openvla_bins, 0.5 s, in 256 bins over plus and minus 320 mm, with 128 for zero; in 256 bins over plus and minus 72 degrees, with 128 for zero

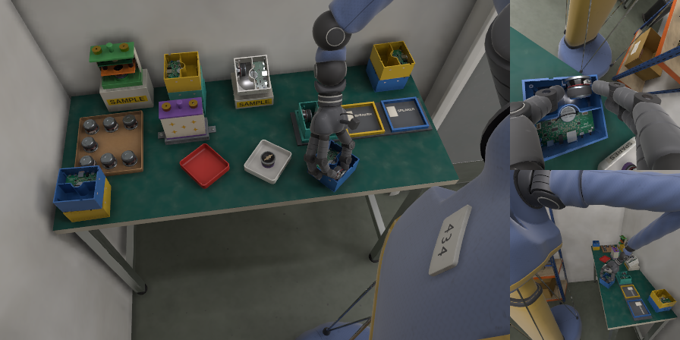R 199 2 1075, 6 93 37, -79 27 -55, 53, tips 0 -59 177, 15 5 173, -15 27 178. Base. Camera 980, -1 -52 -85

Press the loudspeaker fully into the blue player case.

128 122 119 128 123 126 90 128 127 128 128 127 127 128 128 128 128 128 128
